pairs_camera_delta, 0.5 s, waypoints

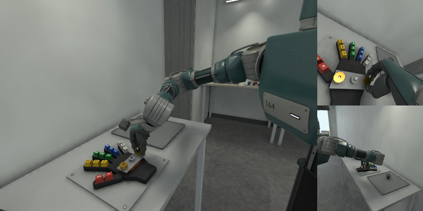R -73 168 585, 1 94 35, -60 -27 75, 14, tips 11 29 124, 24 59 126, 5 57 123, -10 42 56, -22 42 51. Base. Camera 407, -3 -95 -31

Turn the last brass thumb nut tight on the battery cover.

position x=+0 y=+0 z=-2 rotation rx=-0.3 ry=-8.8 rz=-3.1 grip=+5 thumb thumb_x=+0 thumb_y=-2 thumb_z=+0 index index_x=+0 index_y=+1 index_z=+0 middle middle_x=+0 middle_y=+3 middle_z=+1 ring ring_x=+0 ring_y=-1 ring_z=+0 little little_x=+0 little_y=+0 little_z=+0 | base forward=+0 left=+0 turn_left=+0.0
